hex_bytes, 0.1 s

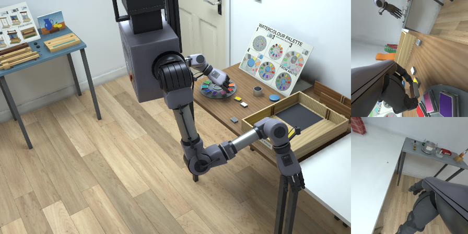R 371 1178 1104, 18 94 29, 25 24 -94, 96, tips 15 -12 123, 26 105 124, 5 106 125, -16 106 122, -40 102 103. L 179 1247 1836, 54 81 23, -53 11 84, 19, tips 14 -21 124, 22 -67 126, 5 -44 65, -12 -41 58, -27 -38 53. Base. Camera 1307, -5 61 79, 100 8 0

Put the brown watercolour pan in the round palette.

8008008008008008000008008008008008008008008008008008008008008008007C092180380E7FA826F33800800800800800800800800800800800800800800800800800800
